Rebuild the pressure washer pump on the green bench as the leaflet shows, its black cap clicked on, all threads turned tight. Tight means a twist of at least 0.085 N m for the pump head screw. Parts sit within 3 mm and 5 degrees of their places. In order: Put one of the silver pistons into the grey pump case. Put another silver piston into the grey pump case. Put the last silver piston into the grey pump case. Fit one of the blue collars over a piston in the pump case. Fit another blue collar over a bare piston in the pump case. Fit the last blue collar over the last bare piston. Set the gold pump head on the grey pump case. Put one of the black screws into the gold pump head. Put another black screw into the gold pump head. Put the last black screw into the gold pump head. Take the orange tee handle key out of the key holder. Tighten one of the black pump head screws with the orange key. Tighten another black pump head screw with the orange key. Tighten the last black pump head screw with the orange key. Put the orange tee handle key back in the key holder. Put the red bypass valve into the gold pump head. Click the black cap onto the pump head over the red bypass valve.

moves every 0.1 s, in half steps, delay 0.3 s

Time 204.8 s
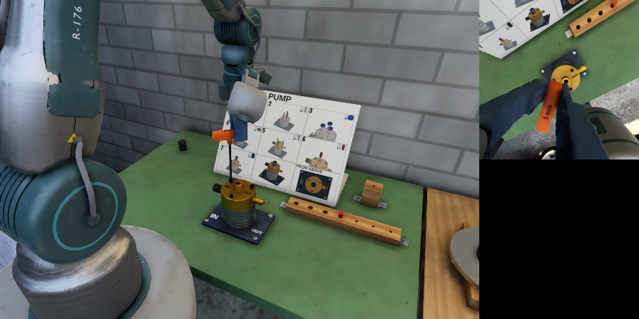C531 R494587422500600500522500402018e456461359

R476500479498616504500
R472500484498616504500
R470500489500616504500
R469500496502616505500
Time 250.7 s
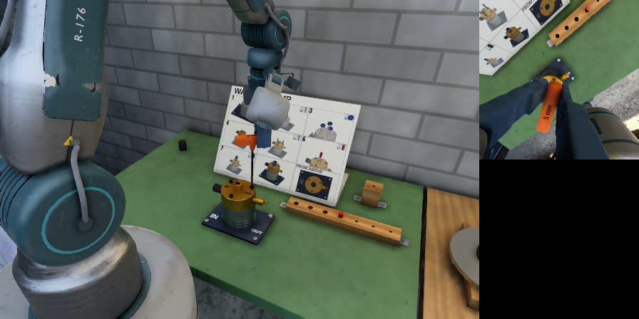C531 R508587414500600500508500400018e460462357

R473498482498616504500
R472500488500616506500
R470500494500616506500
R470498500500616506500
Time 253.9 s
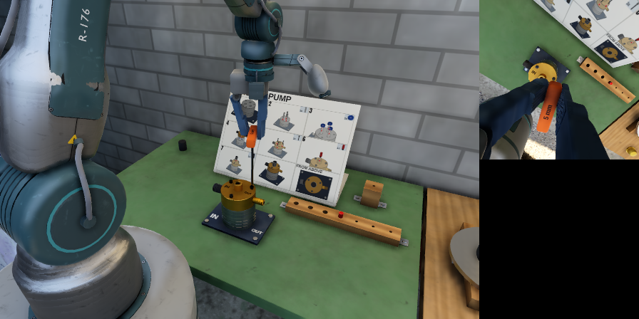C531 R504584422500600499600500494018e460462360

R472496488500382500500
R475498483500382500500
R478498480500382500500
R482498475500382500500
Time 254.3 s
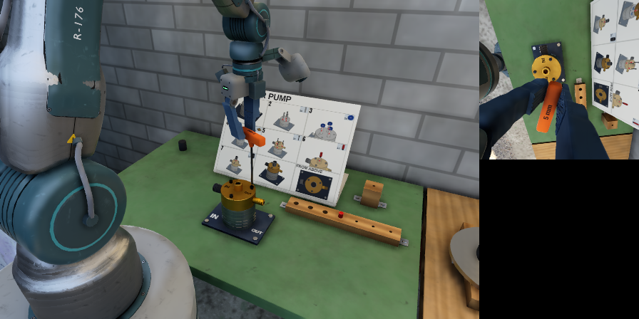C531 R498584422501600500573500568018e457461359

R487496473500382500500
R495498470499382502500
R500498470499382502500
R506500470498384499500
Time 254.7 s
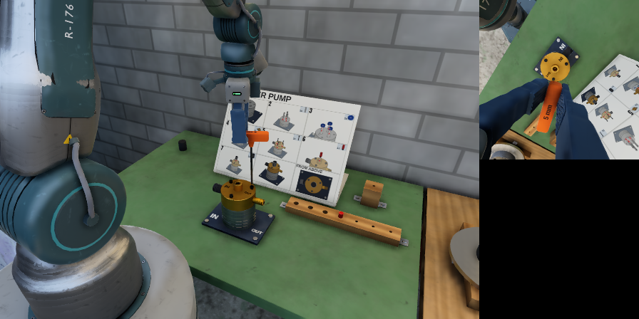C531 R494584418501600500499500600018e454460355

R512498472498384499500
R515496476498382499500
R519498480500380500500
R524498484500382500500
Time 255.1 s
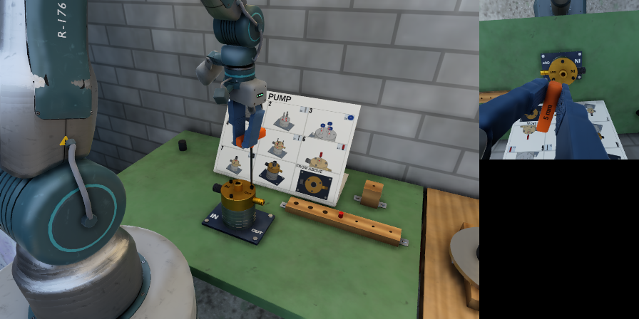C531 R495585413500600500427500568018e453459352

R526498489498382499500
R528498496499382497500
R526498500499382497500
R526498506500382500500
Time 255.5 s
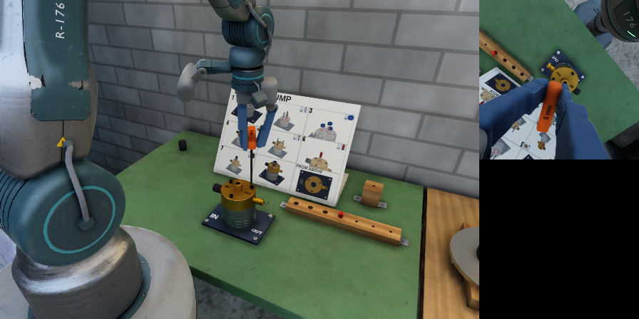C531 R499585409499600500400499492018e454459351

R523496512498382499500
R521498517499382497500
R515498521501386498500
R508498518501406498500
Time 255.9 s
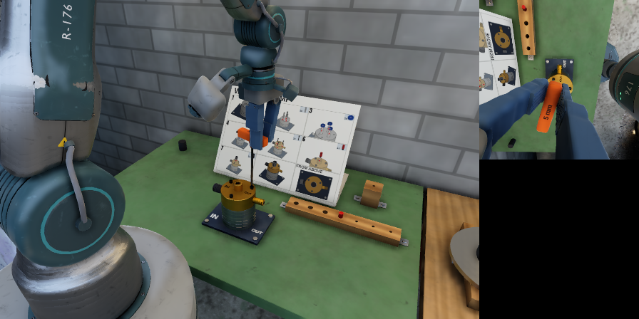C531 R505585410499600500438499422018e457460352

R503496514501432498500
R500496506501462498500
hold
R500498500500496500500
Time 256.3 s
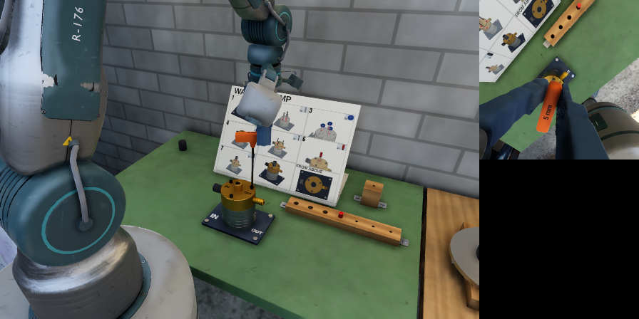C531 R508585414500600499505499400018e460461356

hold
hold
hold
hold
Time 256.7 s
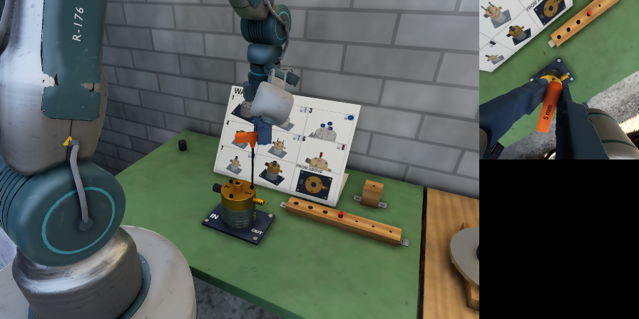C531 R508585415500600500517500402018e460461356

R497500497
R494502498
R494504498
R496504498
R498504499502502501500
R499504497502506501500
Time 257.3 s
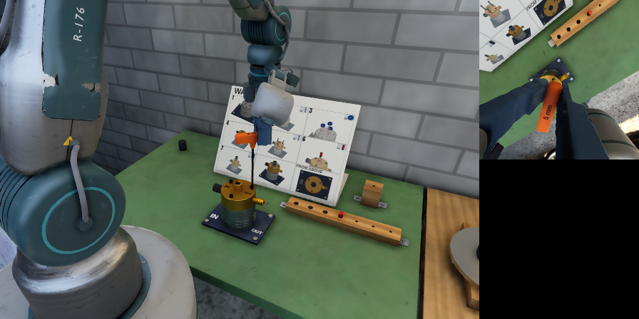C531 R508585414500600499517499401018e460461356

R497502492500520500500
R493500486500540500500
R486498481500572500500
R481498477499598502500
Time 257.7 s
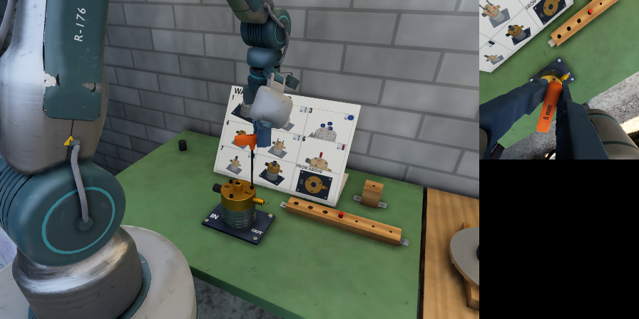C531 R508587414500600500515500401018e460462357

R476498479498612504500
R473500482500616504500
R470500488500616504500
R468500493500618504500
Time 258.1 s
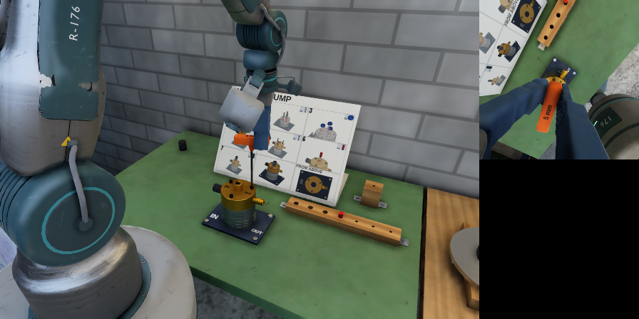C531 R506587411501600501470501404018e458461355

R469500502502618505500
R469500507502616505500
R473500513504616506500
R475500518505616504500
